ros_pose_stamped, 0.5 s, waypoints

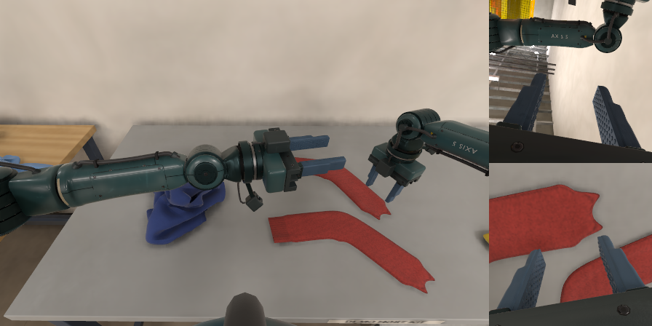R 550 -372 256, 0 0 -100, -90 -44 0, 55. L 426 -143 487, 17 -99 1, 99 17 0, 50. Base. Head 0 41. Camera 114 0 736, 75 0 -66, 0 -100 0
right_pose: {position: {x: 0.5503, y: -0.3718, z: 0.2564}, orientation: {x: -0.848, y: 0.530, z: 0.001, w: 0.002}}
right_gripper: {position: 0.0554}
left_pose: {position: {x: 0.4264, y: -0.1426, z: 0.4870}, orientation: {x: 0.453, y: 0.538, z: -0.457, w: 0.544}}
left_gripper: {position: 0.0497}
base: {forward: 0.0000, left: 0.0000, turn_left: 0.000}
head: {pan: 0.002, tilt: 0.720}

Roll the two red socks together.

right_pose: {position: {x: 0.5689, y: -0.3694, z: 0.1933}, orientation: {x: -0.845, y: 0.534, z: -0.001, w: 0.001}}
left_pose: {position: {x: 0.4259, y: -0.1427, z: 0.4872}, orientation: {x: 0.454, y: 0.538, z: -0.458, w: 0.543}}
base: {forward: 0.0001, left: 0.0000, turn_left: 0.000}
